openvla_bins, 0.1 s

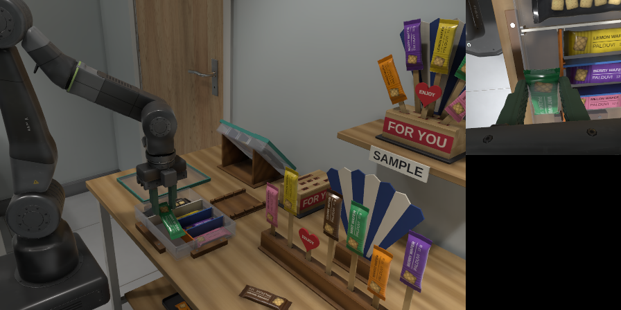R -170 127 1022, -2 91 42, 81 -24 54, 35. Base. Camera 628, 1 -91 -41

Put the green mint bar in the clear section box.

128 133 130 128 128 128 77 128 128 128
